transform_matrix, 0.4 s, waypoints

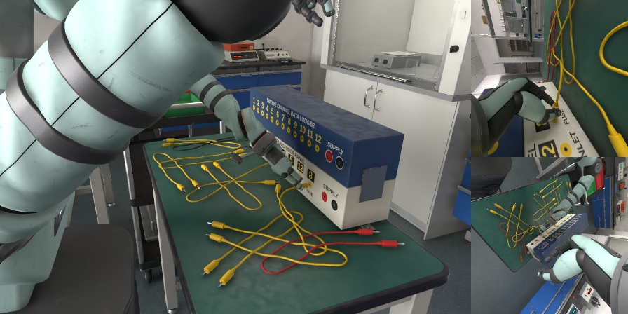R 498 -99 453, 46 -39 -80, 0 90 -44, 8, tips 13 25 105, 13 54 105, 6 37 63. L 603 143 56, 66 -1 -75, -5 100 -6, 1, tips 14 -30 104, 14 -50 106, 5 -37 53. Base. Camera 255 -554 458, 24 89 -39, 97 -26 -1
right matrix: -0.890 -0.002 0.457 0.498 -0.201 0.899 -0.388 -0.099 -0.410 -0.437 -0.800 0.453; gripper: 0.008; thumb: 0.013 0.025 0.105; index: 0.013 0.054 0.105; middle: 0.006 0.037 0.063
left matrix: -0.751 -0.050 0.658 0.603 -0.074 0.997 -0.009 0.143 -0.656 -0.056 -0.753 0.056; gripper: 0.001; thumb: 0.014 -0.030 0.104; index: 0.014 -0.050 0.106; middle: 0.005 -0.037 0.053
base: 0.000 0.000 0.000

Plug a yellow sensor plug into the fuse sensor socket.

right matrix: -0.890 -0.002 0.456 0.500 -0.201 0.899 -0.389 -0.099 -0.409 -0.438 -0.801 0.452; index: 0.013 0.054 0.106; middle: 0.005 0.037 0.062
left matrix: -0.750 -0.051 0.660 0.607 -0.074 0.997 -0.007 0.144 -0.658 -0.054 -0.751 0.055; gripper: 0.002; thumb: 0.014 -0.029 0.104; index: 0.014 -0.051 0.106; middle: 0.005 -0.037 0.054
